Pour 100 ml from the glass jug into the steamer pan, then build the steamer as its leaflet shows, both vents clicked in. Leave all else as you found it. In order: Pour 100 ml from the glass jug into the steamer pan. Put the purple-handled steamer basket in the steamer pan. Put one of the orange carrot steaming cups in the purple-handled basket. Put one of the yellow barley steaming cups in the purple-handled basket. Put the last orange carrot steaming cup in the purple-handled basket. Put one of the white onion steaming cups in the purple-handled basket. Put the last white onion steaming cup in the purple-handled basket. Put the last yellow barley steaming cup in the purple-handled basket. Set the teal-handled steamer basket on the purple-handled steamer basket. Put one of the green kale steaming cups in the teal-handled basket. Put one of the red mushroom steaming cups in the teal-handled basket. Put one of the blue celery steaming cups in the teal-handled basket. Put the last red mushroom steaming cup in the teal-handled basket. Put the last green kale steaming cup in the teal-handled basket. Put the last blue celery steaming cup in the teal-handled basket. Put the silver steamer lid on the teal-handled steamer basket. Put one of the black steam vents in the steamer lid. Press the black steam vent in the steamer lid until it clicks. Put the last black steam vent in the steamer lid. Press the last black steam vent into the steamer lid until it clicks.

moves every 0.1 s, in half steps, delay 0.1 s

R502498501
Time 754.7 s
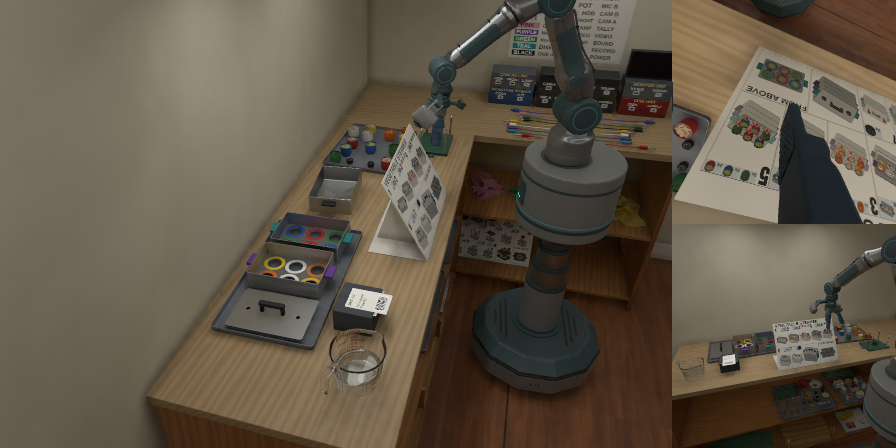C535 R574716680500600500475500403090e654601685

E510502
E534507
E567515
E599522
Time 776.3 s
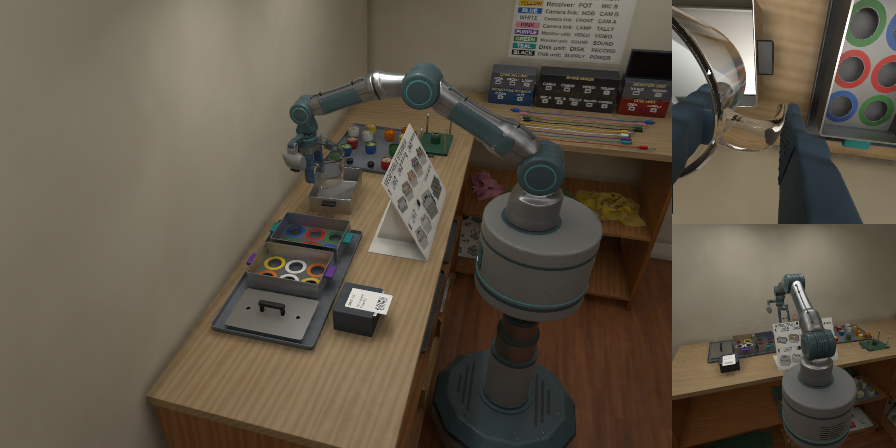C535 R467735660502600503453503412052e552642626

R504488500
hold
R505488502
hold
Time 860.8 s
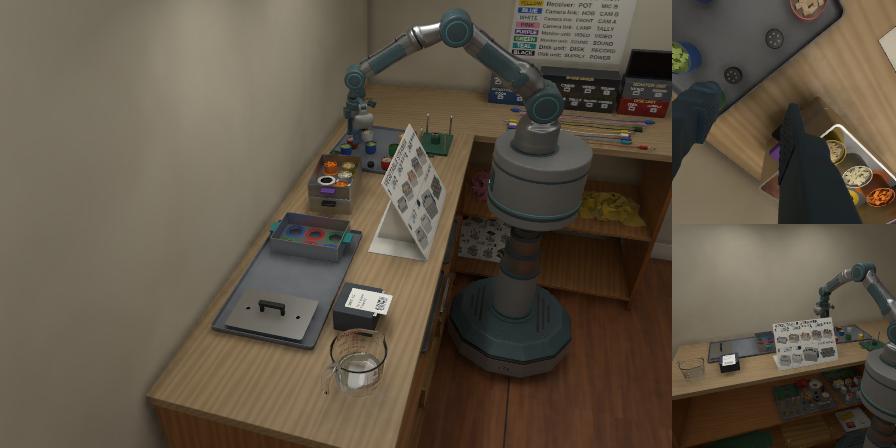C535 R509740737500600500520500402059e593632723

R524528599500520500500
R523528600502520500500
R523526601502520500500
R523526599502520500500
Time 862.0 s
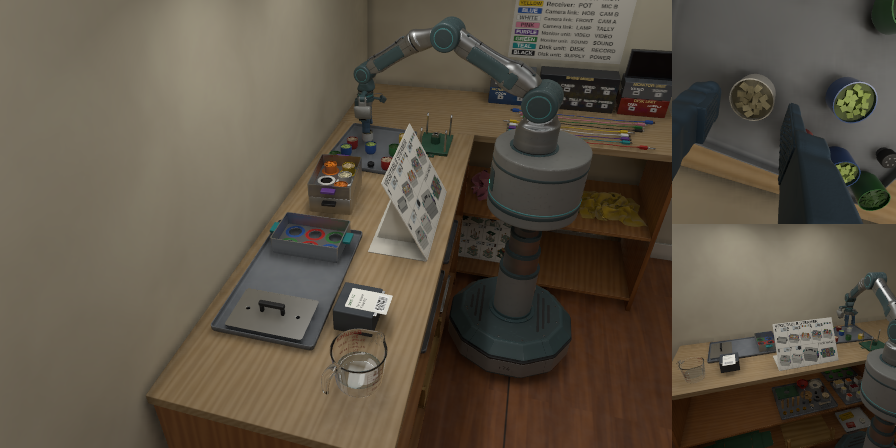C535 R522759799500600499478500403059e594647756

hold
hold
hold
hold
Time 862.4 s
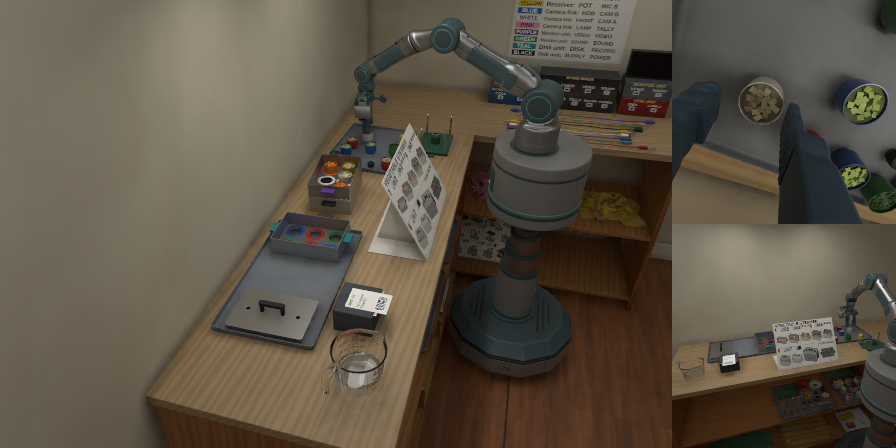C535 R523759800501600500477500403059e594648757

hold
R501496496
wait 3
R503506495
R503516495
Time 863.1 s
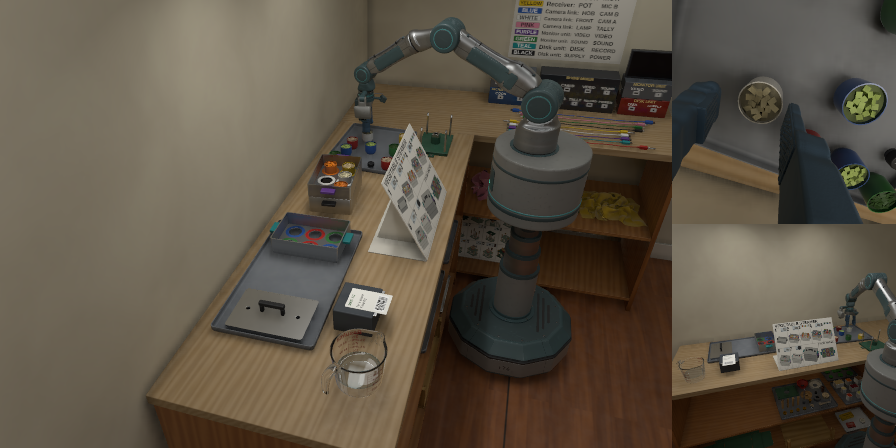C535 R523759799501600500477500403059e594648757

R501532496
R501540498500502502500
R502536500
R504522499
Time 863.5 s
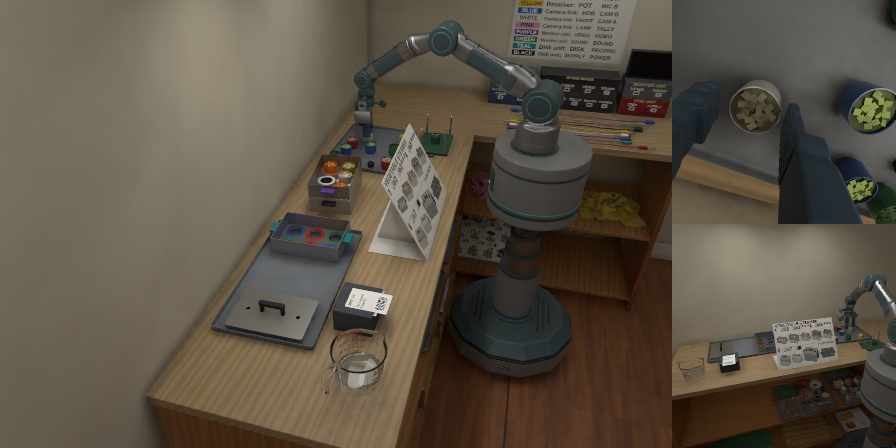C535 R523766799500600500476500403059e592651757

R502508500
hold
hold
R501498498500500500483
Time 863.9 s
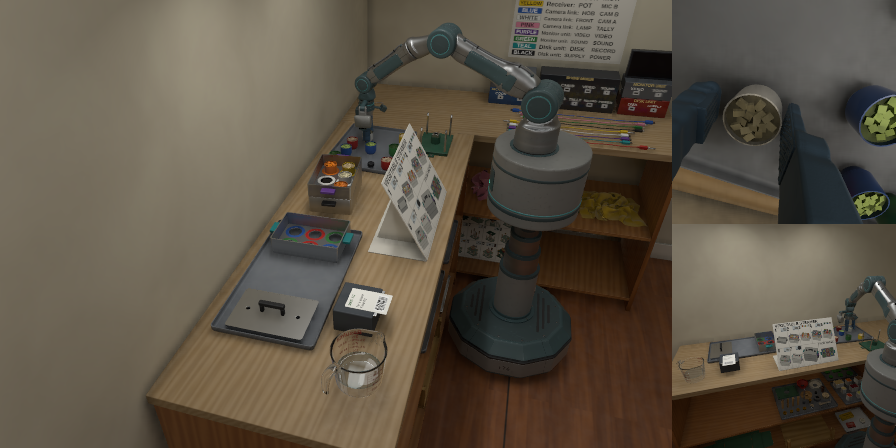C535 R523769799500600500476500403059e592653758

hold
hold
hold
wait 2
R503496497500500500493
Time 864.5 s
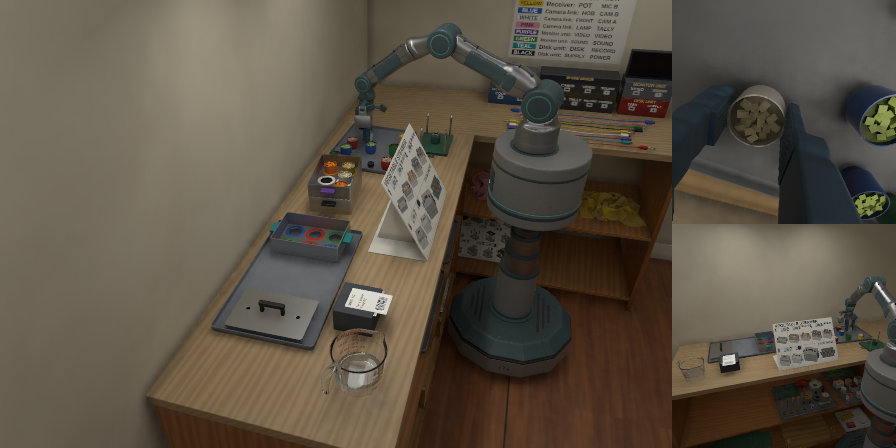C535 R523769799500600500476500403047e592653758

R503496497500500500504
hold
hold
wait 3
R501480498
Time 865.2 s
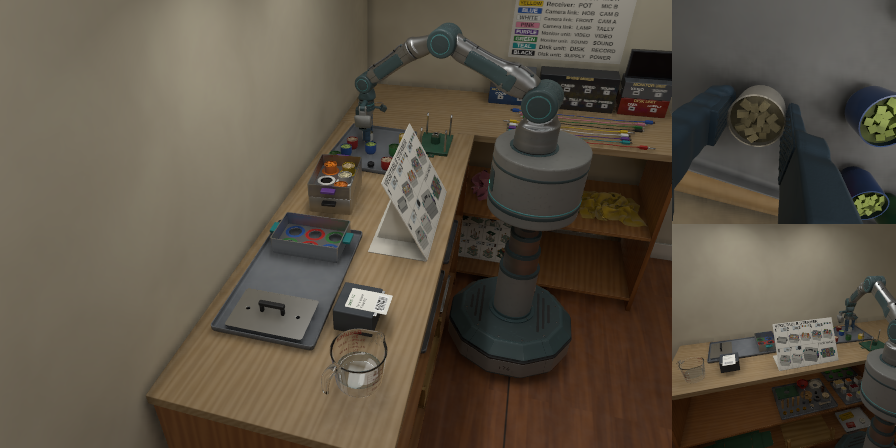C535 R523769799500600500476500403046e592653758

R501462498
R501444498
R499438496
R487432480500510500500
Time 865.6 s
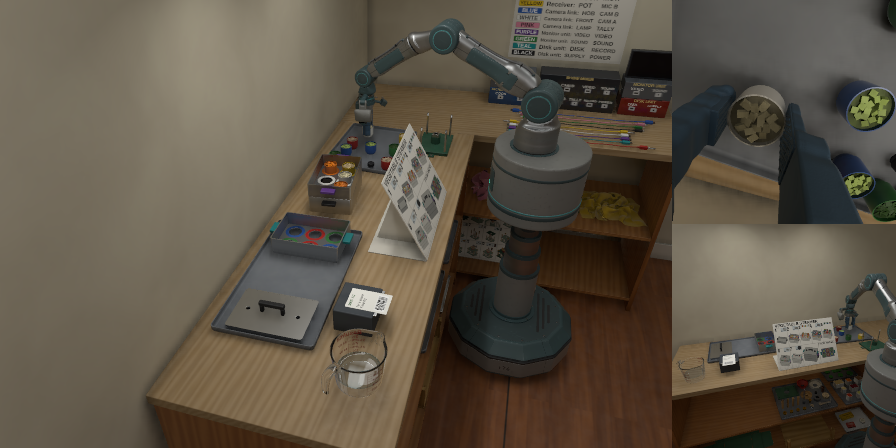C535 R523761799500600500476500403046e593649757

R474430461500524500500
R464436445500532500500
R461446439500534500500
R458450439500536500500
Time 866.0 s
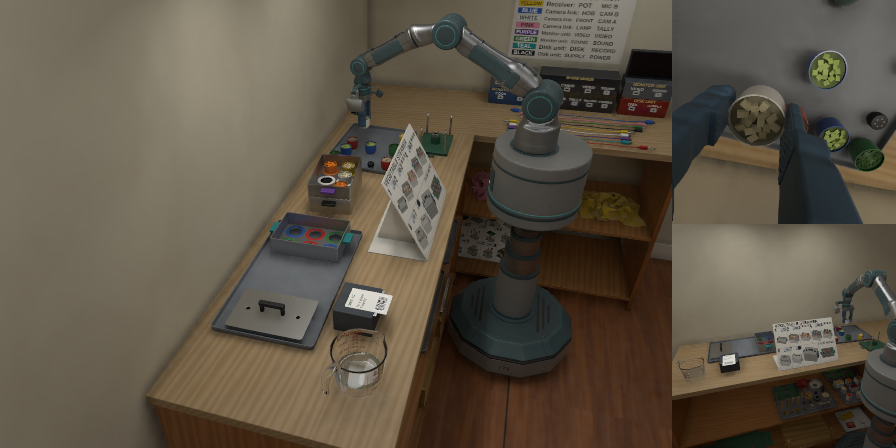C535 R517747791500600500459500409046e594643752

R460452440500536500500
R460456438500536500500
R459460436500536500500
R458464436500536500500
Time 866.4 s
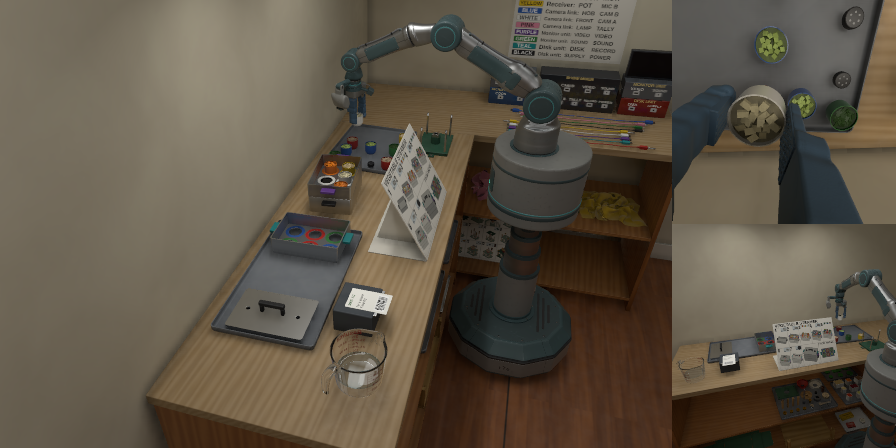C535 R507738778500600500436500424046e591642744

R457470437500536500500
R458478437499534501500
R464486443499530502500
R479492464500518500500
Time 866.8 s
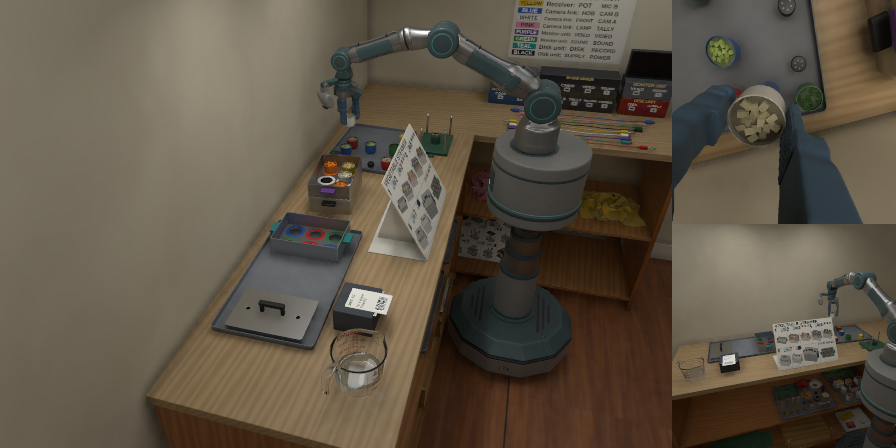C535 R498733765500600500418500443046e587645738

hold
hold
R503498502499500502500
hold
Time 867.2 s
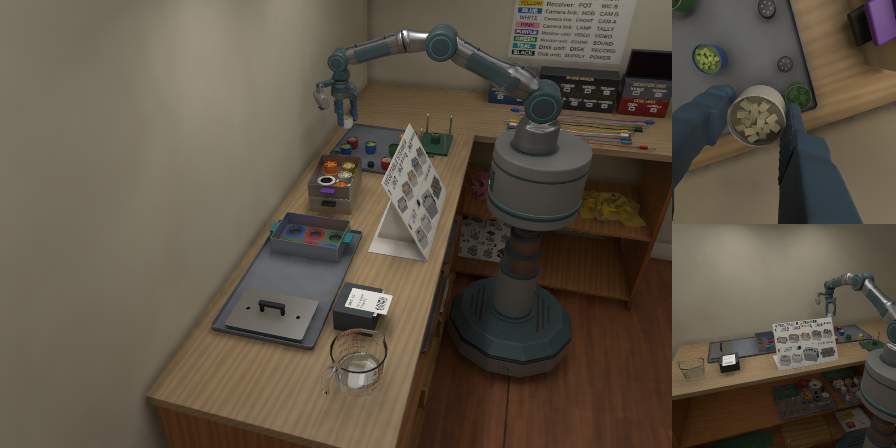C535 R496732762500600500415500447046e585647735

hold
B500506500
R504496500 B500518500
B500531500
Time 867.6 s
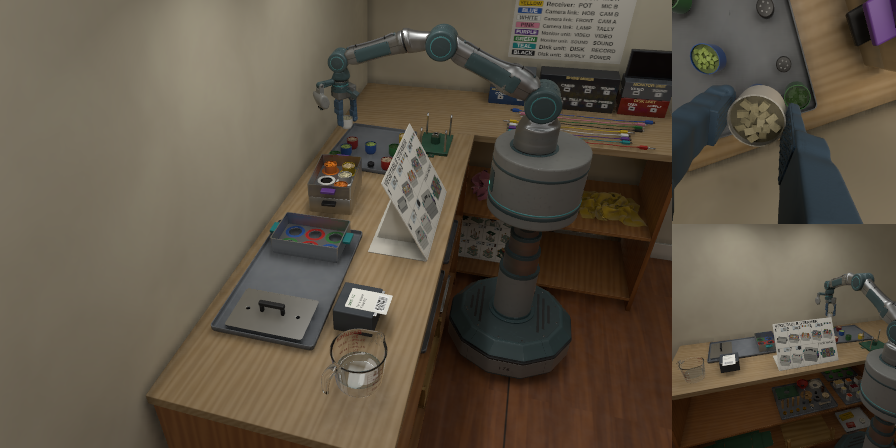C535 R495733761500600499415500447046e585647735

R501496491503500499500 B500542500
B500551501
B500558501
B500562500
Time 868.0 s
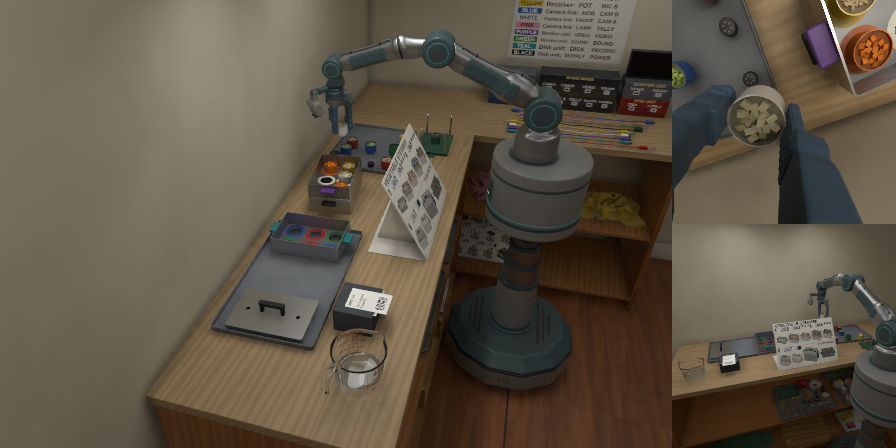C535 R489732742500600500415500447046e579647718

B500565500
B500564501
B500561501
B500555501
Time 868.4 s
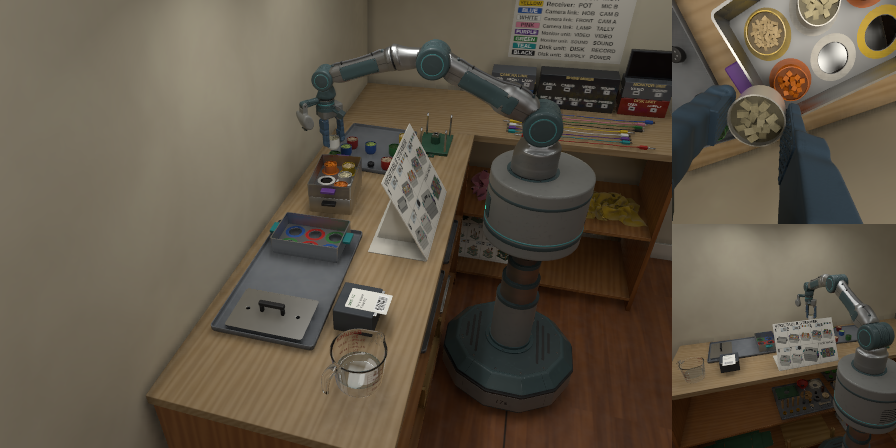C535 R480732715500600500415500447046e571647693

B500546500
B500536500
B500524500
B500511500
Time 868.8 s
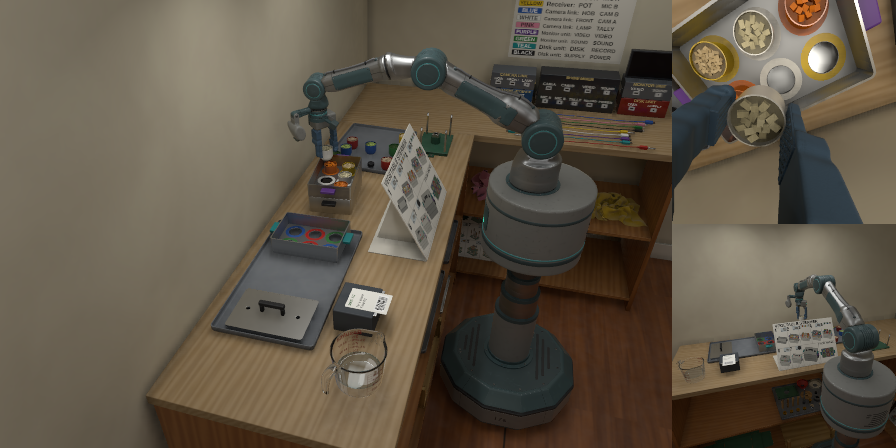C535 R475732698500600500415501447046e564647673

hold
hold
hold
hold
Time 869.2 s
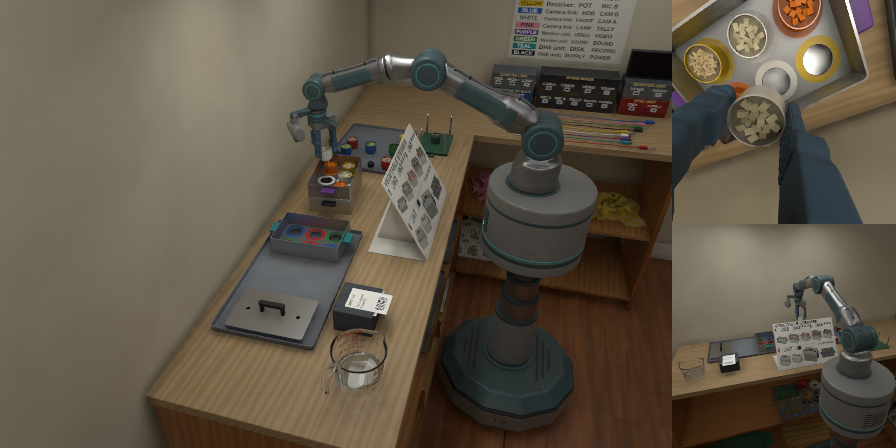C535 R474732697500600500415500447046e564647671

hold
hold
R503510495
R503526488
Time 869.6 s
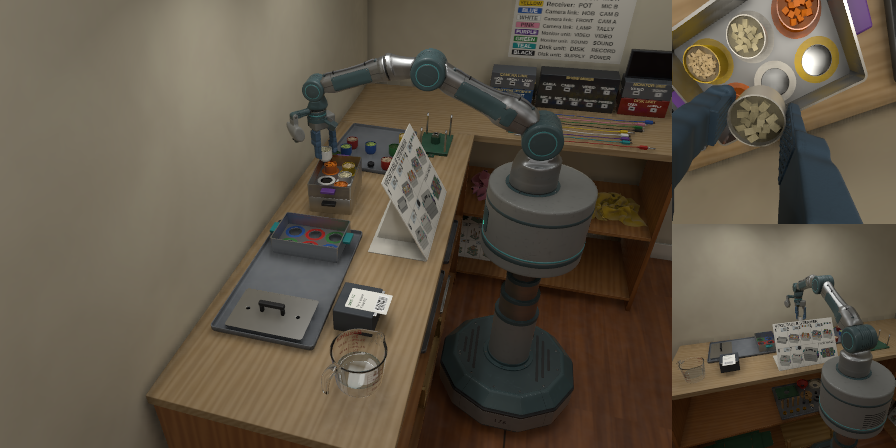C535 R474732697500600500415500447046e564647671

R501540487
R502548489
R503560495
R504566498
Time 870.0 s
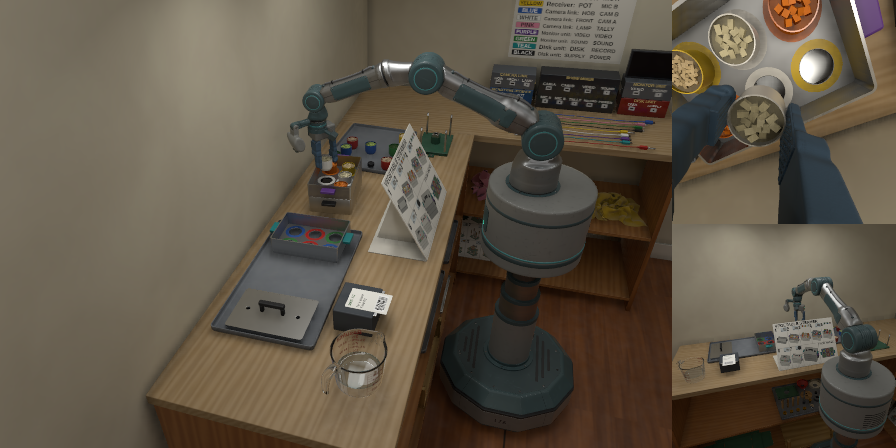C535 R474742694500600500415501447046e562650670

R503558499
R503538499
R503524499
R503514499
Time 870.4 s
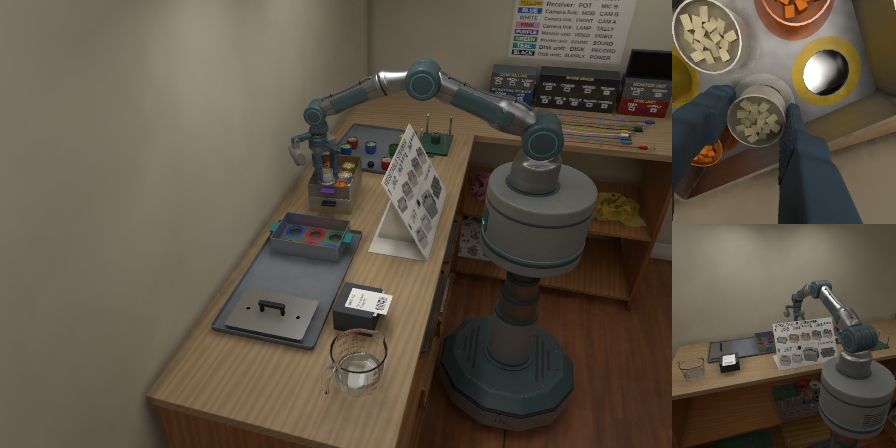C535 R474754694501600500415501447046e560655671

R503506499
hold
hold
hold
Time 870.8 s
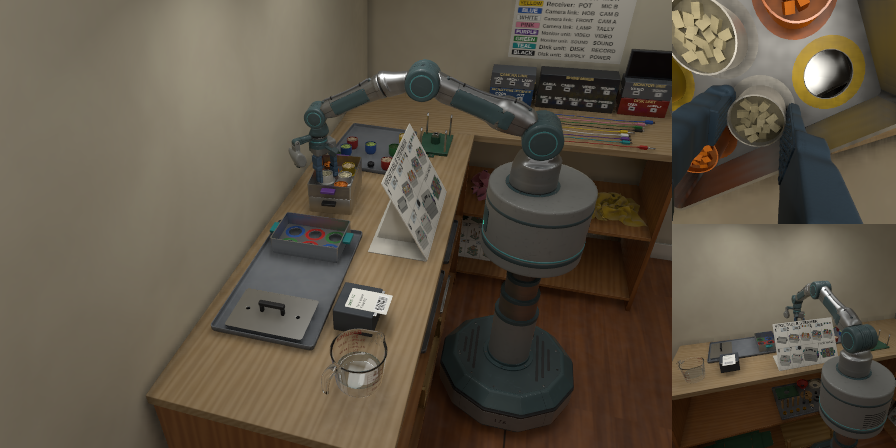C535 R474755694500600500415500447046e559656671

R503498499500500500510
R503498499500500500509
hold
hold
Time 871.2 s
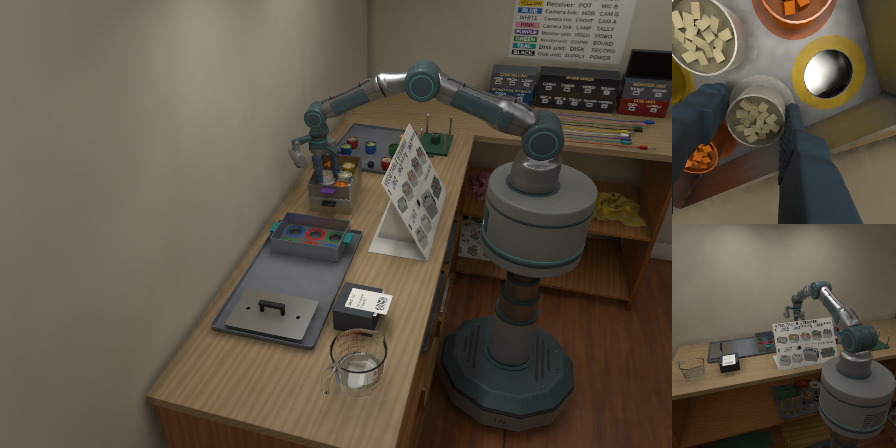C535 R474756694500600500415500447055e559656671

hold
R503494499
R501484498
R501454498
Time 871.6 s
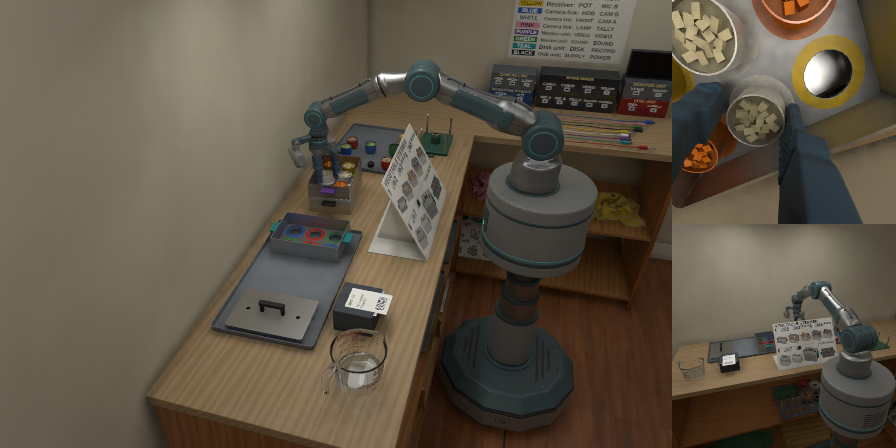C535 R474755694500600500415500447055e559656671

R505424503
R523414524499504502500
R543428548500510500503
R558446569500514500500
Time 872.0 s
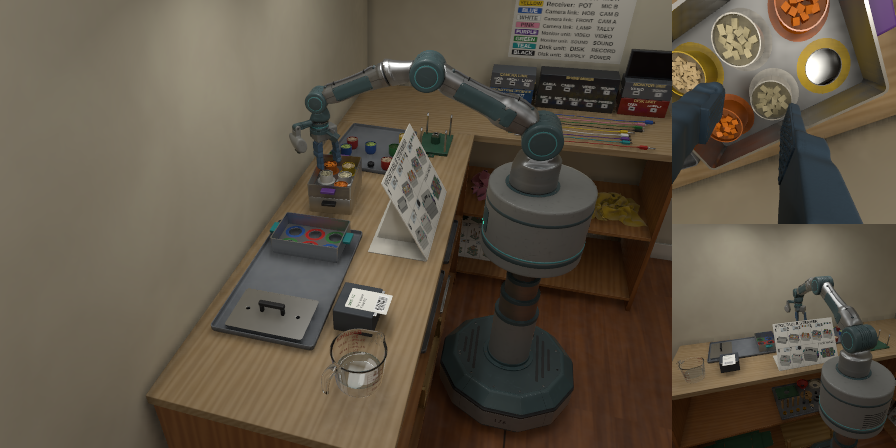C535 R477741697500600500414500449055e563648671

R565462580500516500500
R570476584500518500500
R572490584501518498500
R571504584501516498500
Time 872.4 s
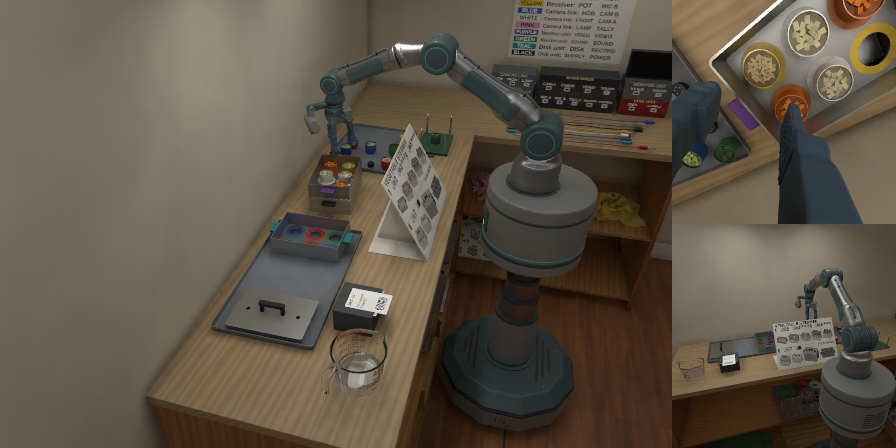C535 R491734715499600500408499460058e572638678

R569516584500516500500
R569522581500516500500
R569524580501516498500
R568524581501516498500
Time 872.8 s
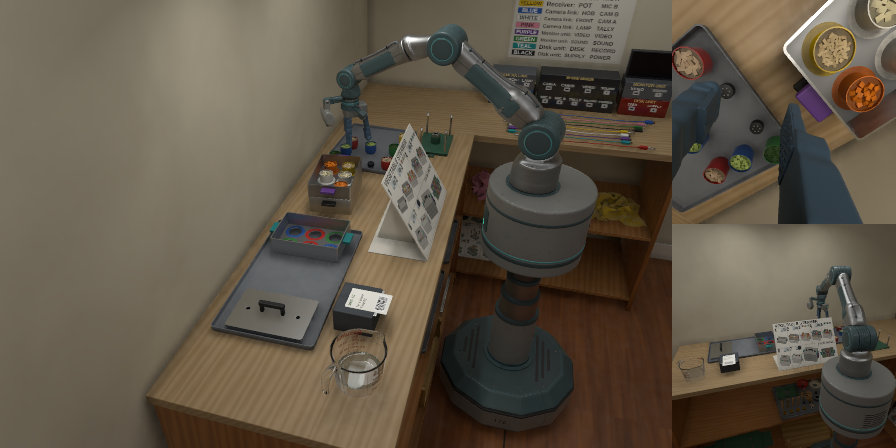C535 R505738733499600500404499471058e579634687

R570526581500518500500
R570526580502518500500
R569524579502516498500
R567524579502516498500
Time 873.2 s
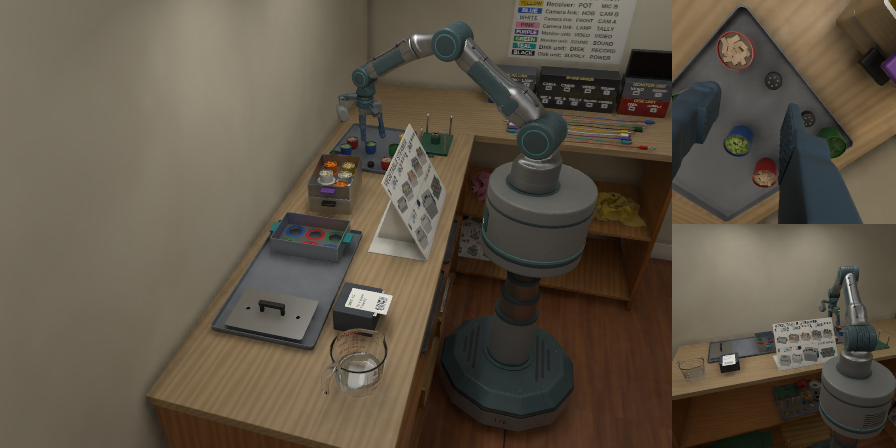C535 R520744750500600500401500484058e585635697

R569524580502516500500
R569524579500516500500
R569524579500516500500
R567526580502516500500
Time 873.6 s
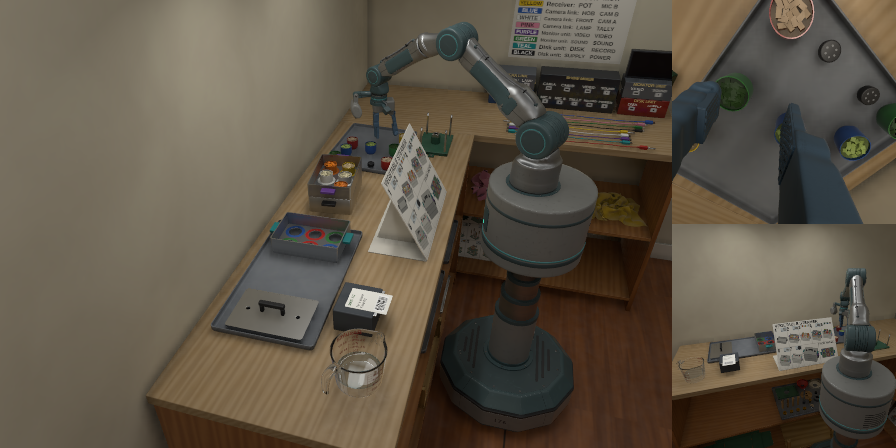C535 R534750768500600499400500496058e591638707

R569526580502518500500
R568524580502518500500
R566524576502516498500
R556520564502512498500
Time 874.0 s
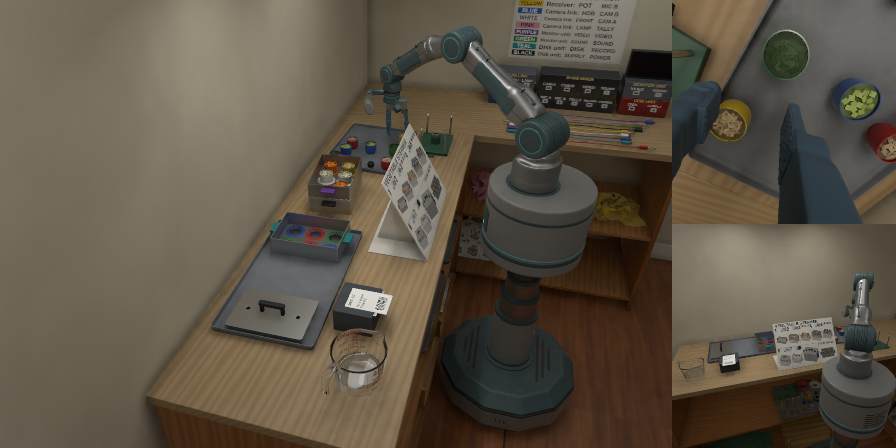C535 R549756786499600499400499509058e597644717

R543514548502510500500
R525506525
hold
hold
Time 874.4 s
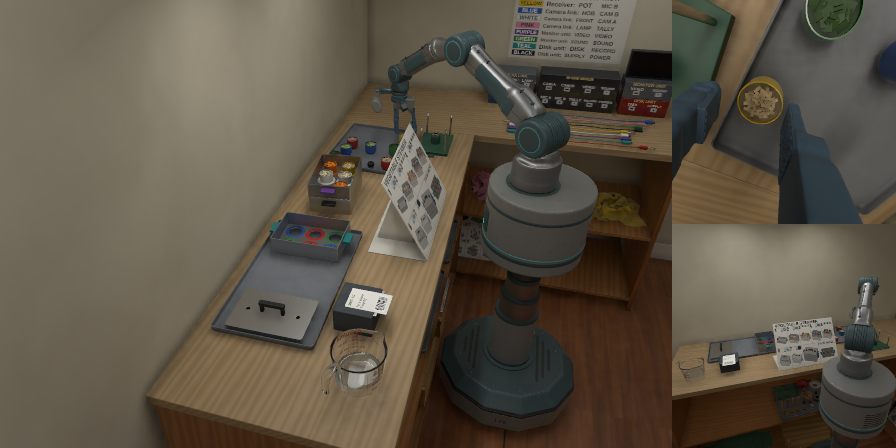C535 R557759795500600500401500514058e601650724

hold
hold
hold
R500504498
R500512498
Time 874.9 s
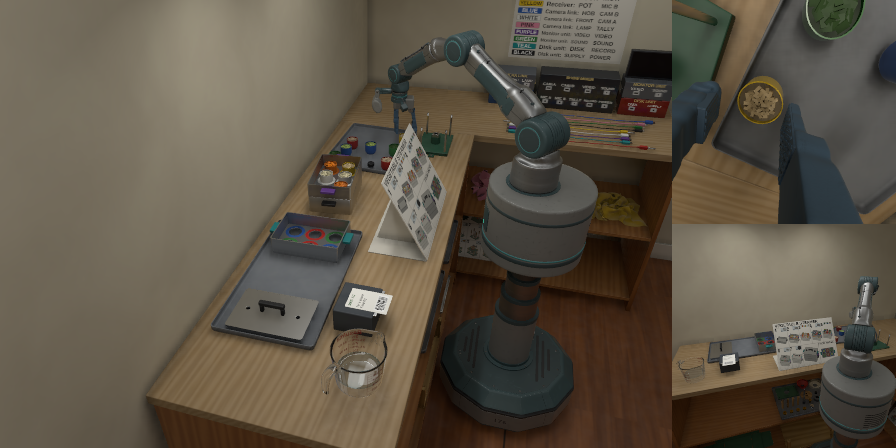C535 R556759795500600500401500514058e601650723

R500530498
R502542498
R503536495
R503522495
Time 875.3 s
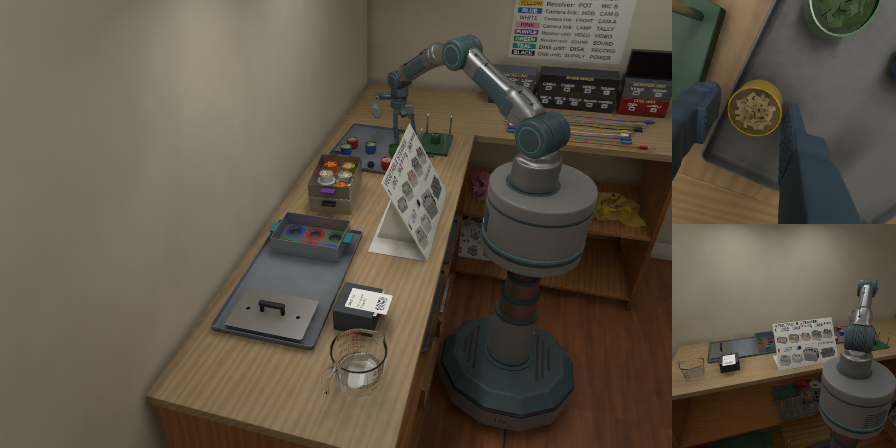C535 R556767795500600500401500514058e600653725

hold
R502500498
hold
R502496498500502500483
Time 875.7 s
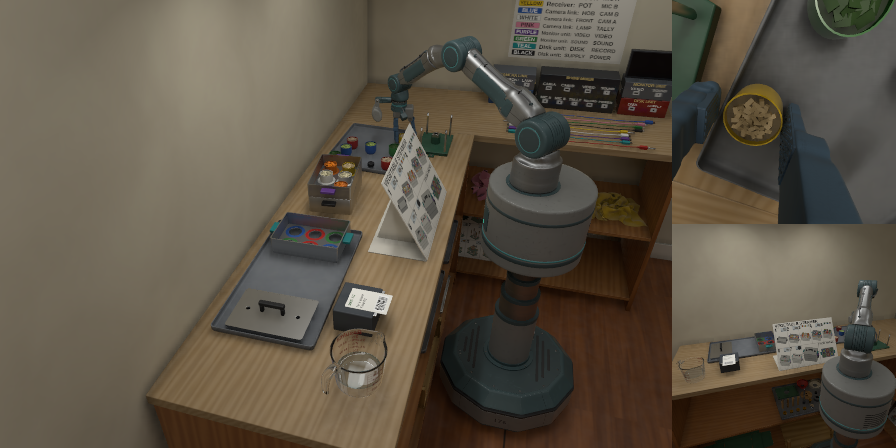C535 R556769795500600500401500514058e600655726

R502496498
R502496498500500500500
hold
hold
hold
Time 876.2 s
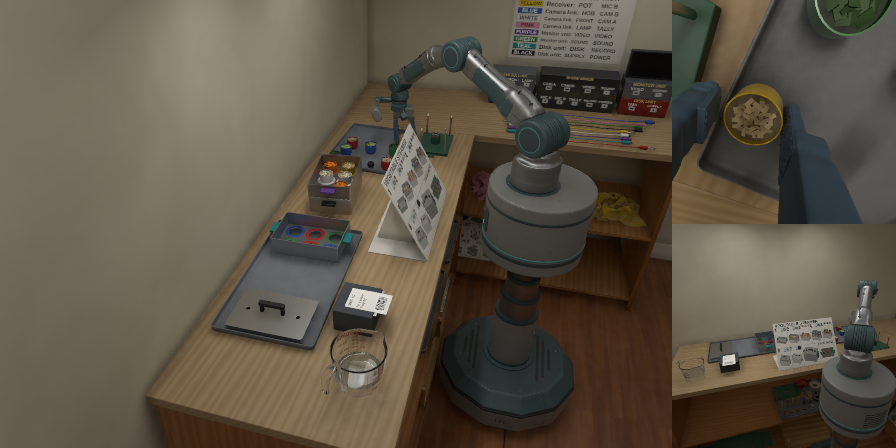C535 R557769795500600500401500515058e600655726

hold
hold
hold
hold
R502498498500500500493
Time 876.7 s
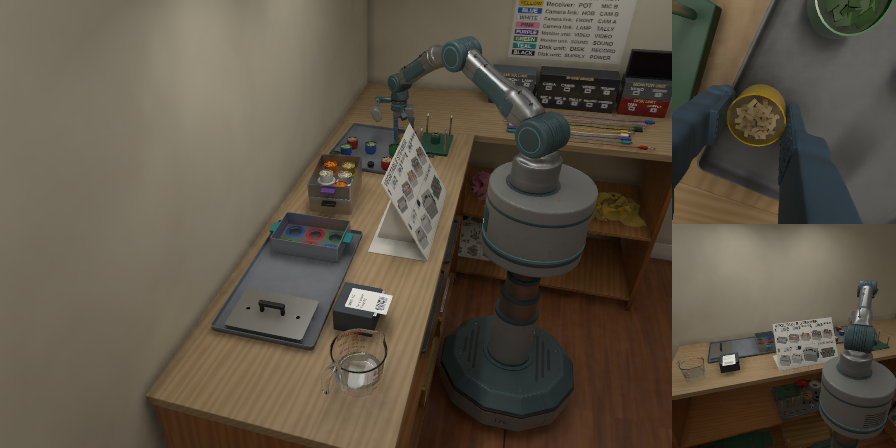C535 R557769795500600500401500515047e600655726

hold
hold
R502480498500500500504
R502462498
R502444498
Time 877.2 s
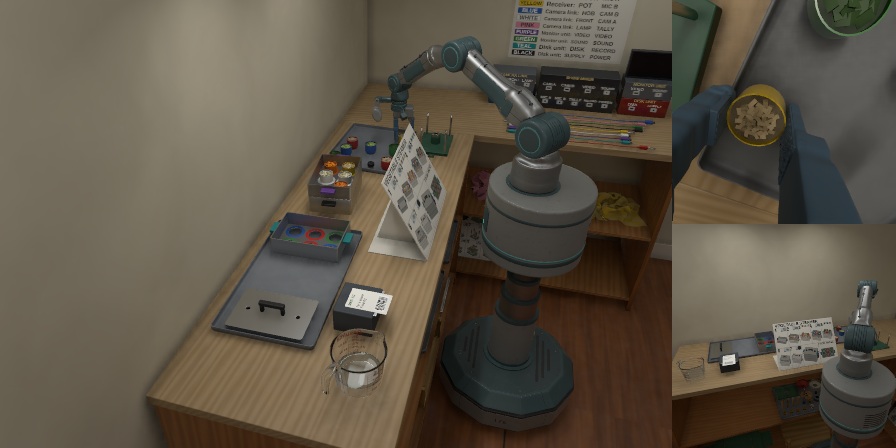C535 R557768795500600500401500515047e600655725

R499438492
R480438471500496500500
R459444441500490500500
R445456421500486500500
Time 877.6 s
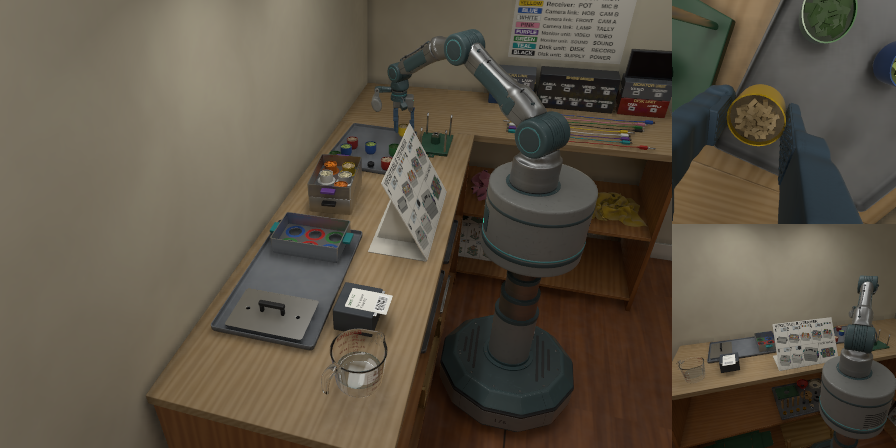C535 R555756793500600500401500514047e601647722

R440466412500486500500
R439474411500486500500
R439474411498484500500
R439474410498484500500
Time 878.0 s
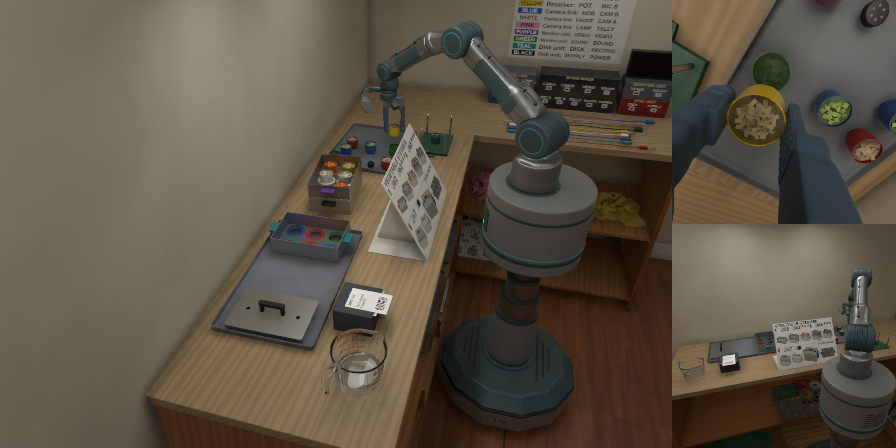C535 R542749775500600501400500504047e595638711

R438474410498484500500
R437474410500486500500
R438474410500486500500
R438476410500484502500
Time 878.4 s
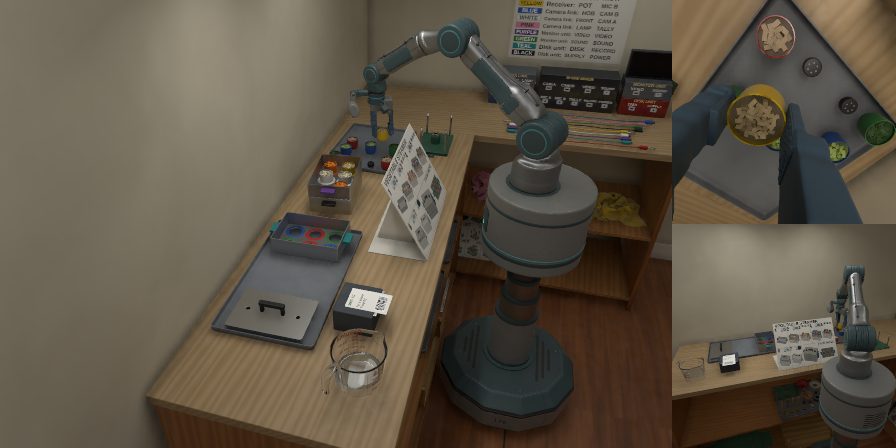C535 R528744757500600500400500492047e590633700

R438478410498484502500
R438482410498484500500
R437484410500486500500
R435488409500486500500
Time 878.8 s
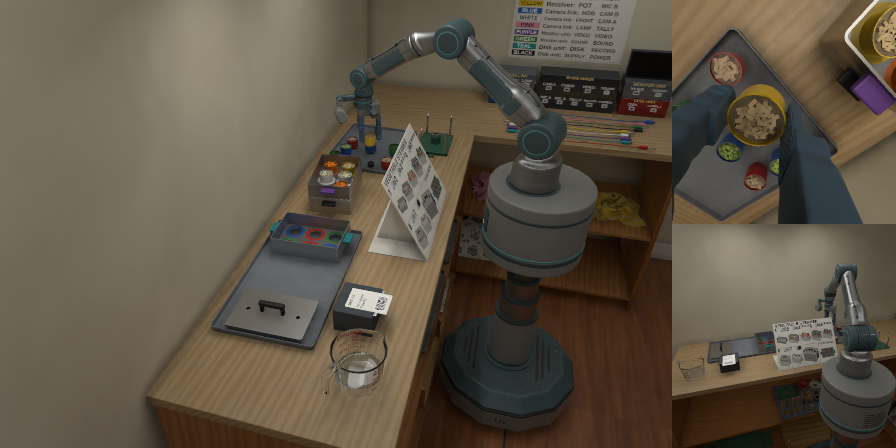C535 R514740738500600500402500480047e584631690

R438492407500484502500
R437496409498484501500
R438496408498484501500
R437498410500486500500
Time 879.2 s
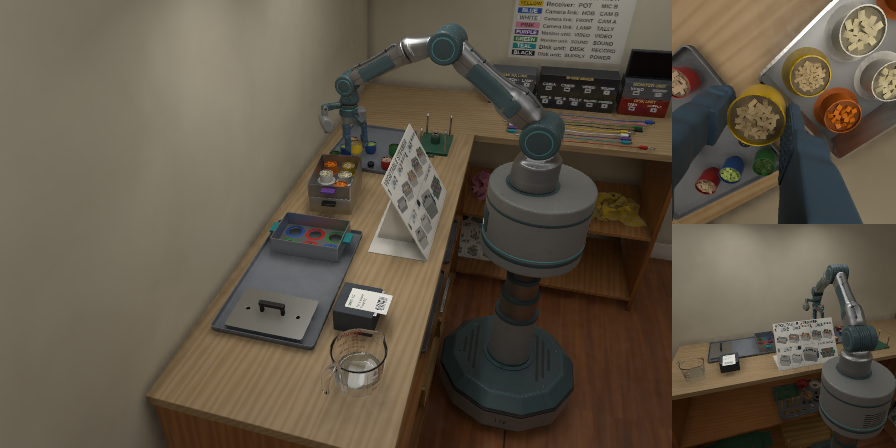C535 R500739718500600500405500469047e577633681

R437498409500486500500
R437498409499484502500
R437498408499484502500
R438496410499486502500
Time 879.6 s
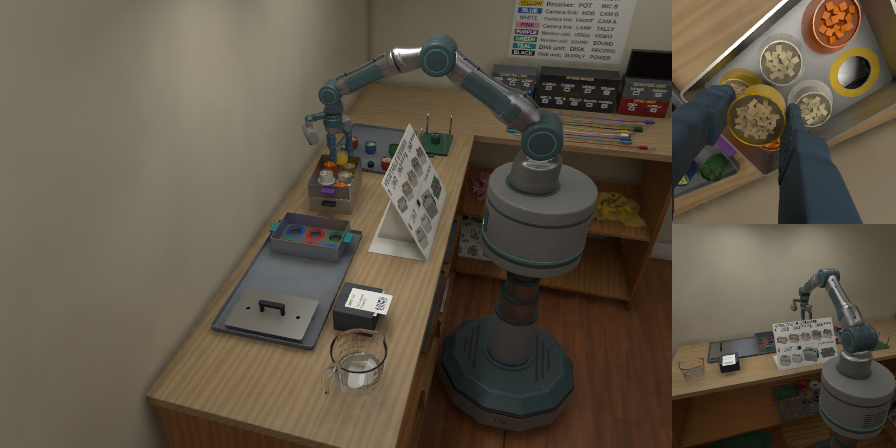C535 R486739699500600500409501459047e570638672

R440498414500486500500
R449498426499488502500
R461498443499490502500
R481496470499494502500
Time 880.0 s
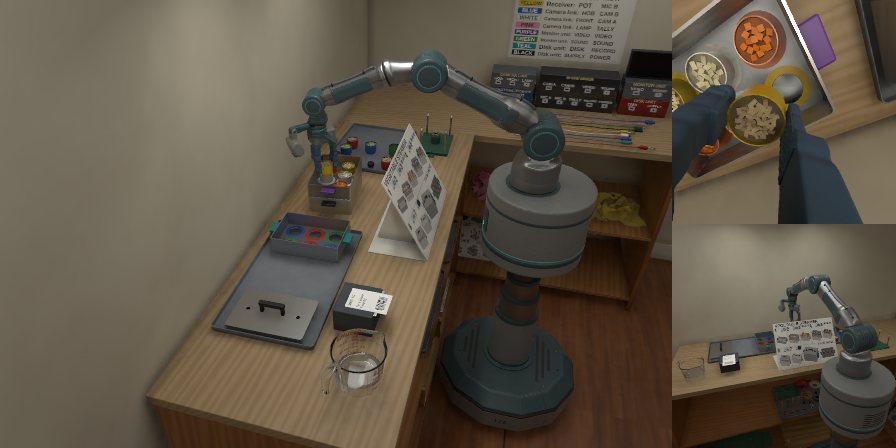C535 R473739681501600501414501450047e562647663

hold
hold
hold
R502496501
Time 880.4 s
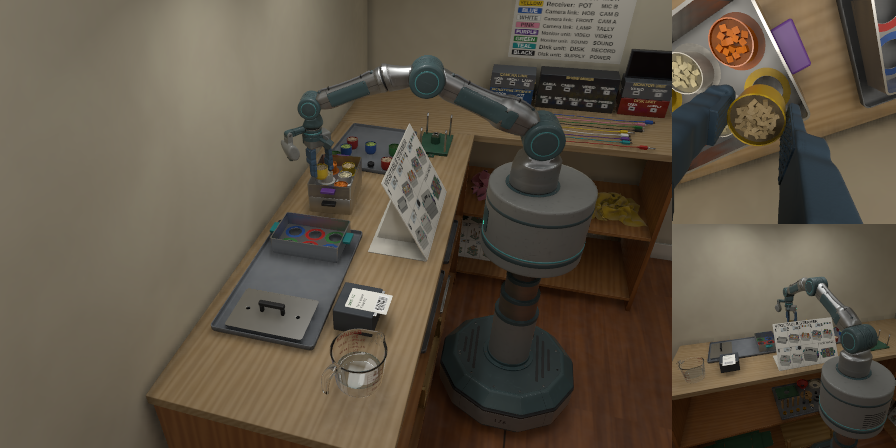C535 R470739677500600500415500447047e561649661

hold
R502510501
R503534502
R503554502
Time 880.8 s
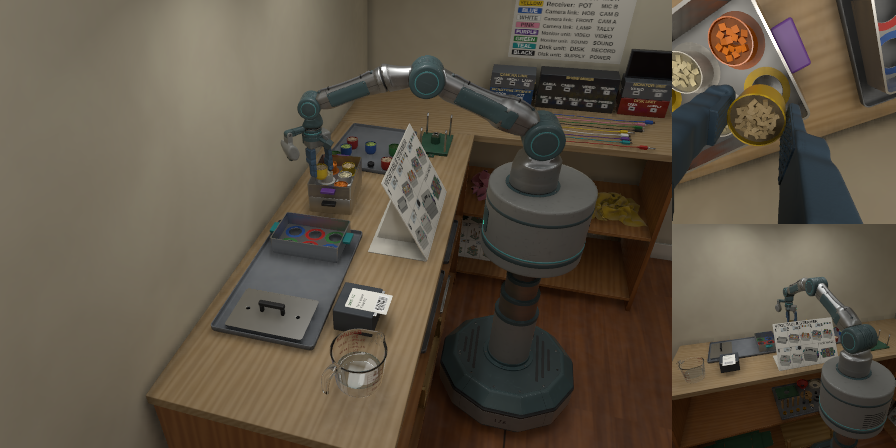C535 R470740677500600500415500447047e560650661

R503560502
R502548501
R504532500
R504518500
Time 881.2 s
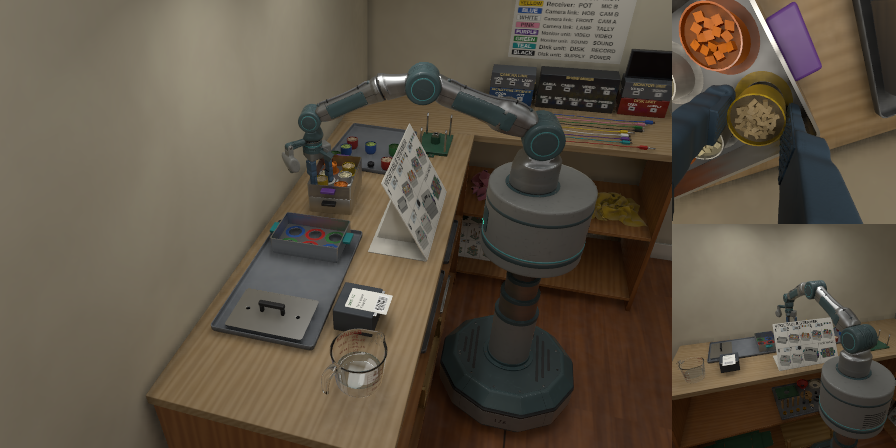C535 R469752677500600500415500447047e558655662

R504512500
R503508499
hold
hold
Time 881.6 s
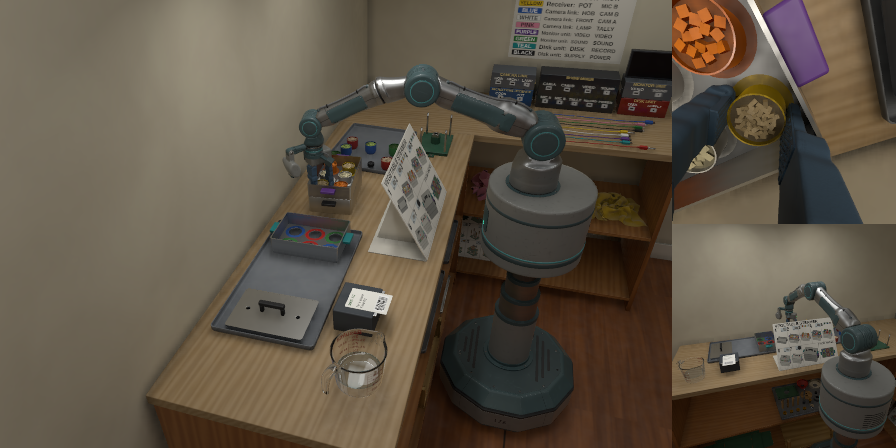C535 R470756677500600500415500447047e557656662

R503500499500500500510
R503500499500500500508
hold
hold
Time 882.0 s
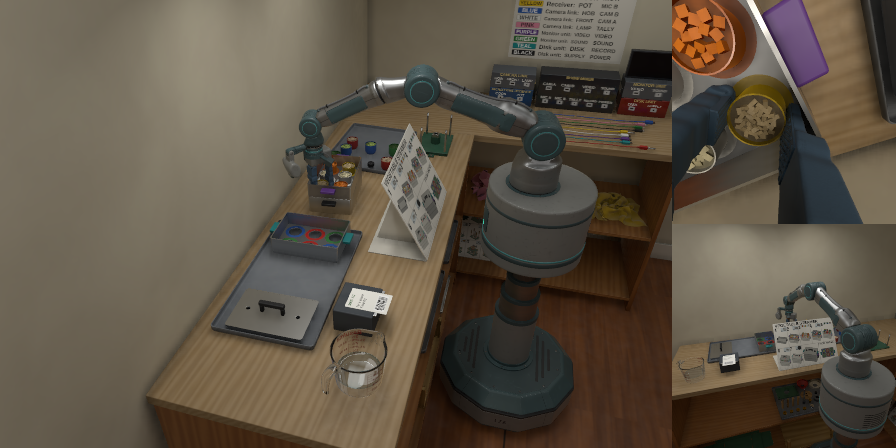C535 R470756677500600500415500447049e557656662

hold
R502492501
R502482501
R503452499
